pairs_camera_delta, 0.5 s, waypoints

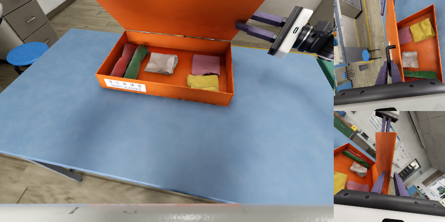R 249 -299 511, -81 -48 33, 46 -88 -13, 31. L 0 -356 443, 31 4 95, -16 99 1, 12. Base. Head 0 55. Camera 462, 0 -57 -82

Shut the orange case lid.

R: position x=+2 y=+0 z=+0 rotation rx=+0.0 ry=-0.1 rz=-0.1 grip=+6 | L: position x=+0 y=+0 z=+0 rotation rx=-0.1 ry=+0.0 rz=-0.2 grip=-5 | base forward=+0 left=+0 turn_left=+0.0
